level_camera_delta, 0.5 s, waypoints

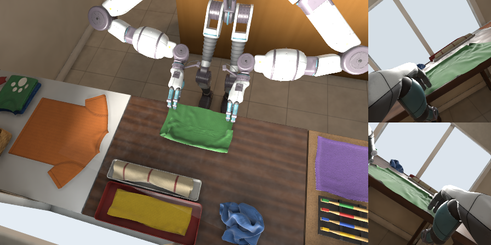R -112 1036 639, -15 84 -52, -21 -54 -82, 61, tips 21 18 153, 30 99 155, 6 99 154. L 168 1030 558, -11 90 -42, 23 43 87, 61, tips 21 -18 153, 30 -98 154, 6 -101 155. Base. Camera 1812, -6 89 45, 100 7 0

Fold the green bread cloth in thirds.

R502508508483499504497t500500500i501499500m500495499 L503512512474500507497t500501500i500501499m500507499 B500500500
